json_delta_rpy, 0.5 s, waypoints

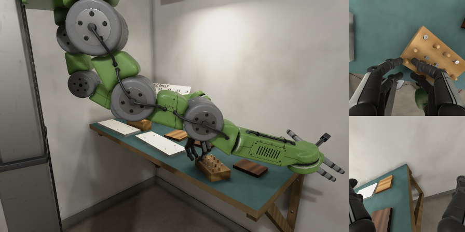R 767 -336 144, 87 37 -32, 20 -87 -45, 126, tips 18 -101 127, 18 102 129, -18 102 129, -18 -102 129. L 499 -10 52, 0 0 -100, 42 -91 0, 16, tips 18 16 147, 18 -16 146, -18 -16 146, -18 16 146. Base. Camera -33 -742 503, 47 84 -28, 87 -49 0

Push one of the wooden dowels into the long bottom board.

{"right": {"position": {"x": 0.0, "y": 0.1, "z": -0.1}, "thumb": {"thumb_x": 0.0, "thumb_y": -0.3, "thumb_z": -0.3}, "index": {"index_x": 0.0, "index_y": 0.2, "index_z": -0.2}, "middle": {"middle_x": 0.0, "middle_y": 0.2, "middle_z": -0.2}, "ring": {"ring_x": 0.0, "ring_y": -0.2, "ring_z": -0.2}}, "left": {"position": {"x": -0.1, "y": 0.2, "z": -0.2}, "grip": 0.00, "thumb": {"thumb_x": 0.0, "thumb_y": -8.3, "thumb_z": 0.0}, "index": {"index_x": 0.0, "index_y": 7.8, "index_z": 0.1}, "middle": {"middle_x": 0.0, "middle_y": 9.2, "middle_z": 0.1}, "ring": {"ring_x": 0.0, "ring_y": -7.3, "ring_z": 0.0}}, "base": {"forward": 0.0, "left": -0.2, "turn_left": 0.0}}
